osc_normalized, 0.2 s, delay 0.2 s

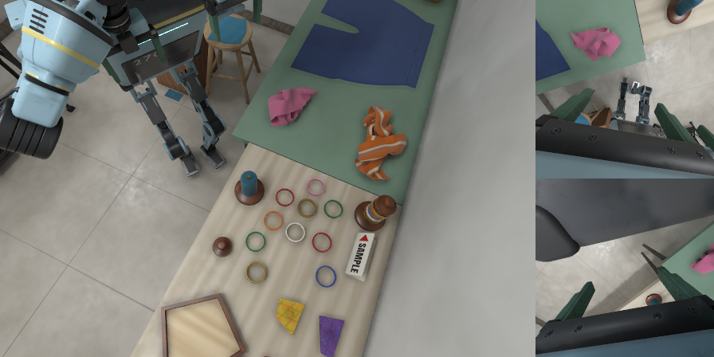R 281 -103 1104, 0 0 -100, 0 100 0, 110. L 330 157 1138, 0 0 -100, 0 -100 0, 110. Base. Camera 881 -157 1641, -30 25 -92, 57 82 4

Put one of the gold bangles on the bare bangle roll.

[0.000, 0.000, 0.000, 0.000, 0.000, 0.000, -1.00, 0.000, 0.000, 0.000, 0.000, 0.000, 0.000, -1.00, 0.112, -0.171, 0.078]
